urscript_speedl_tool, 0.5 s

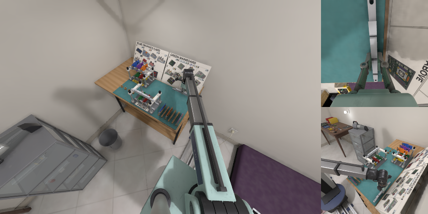R 226 797 734, 0 100 0, 56 0 83, 13. Base. Camera 826, 0 82 57, 100 0 0

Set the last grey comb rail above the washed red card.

speedl(in_tool([0.019, -0.022, -0.094, 0.00, 0.00, 0.00]), a=5)
rq_move(254)
set_base([0.000, 0.000, 0.000])
